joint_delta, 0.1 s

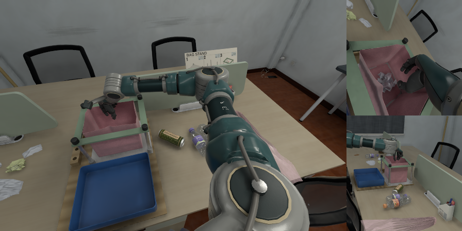R joints 81 56 -88 92 58 -56 46, 641 -251 962, 1 0 -100, 100 0 1, 28, tips 15 25 124, 24 68 126, 6 68 125, -10 40 66, -21 39 60. Torso joints 723. Base. Head -50 45. Camera 106 -67 1446, 45 -54 -71, -76 -64 0

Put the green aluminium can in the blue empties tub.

R500500499500499500501501t500500501i500500500m500500500r500500500l500500500 T528 B500500500 E500500
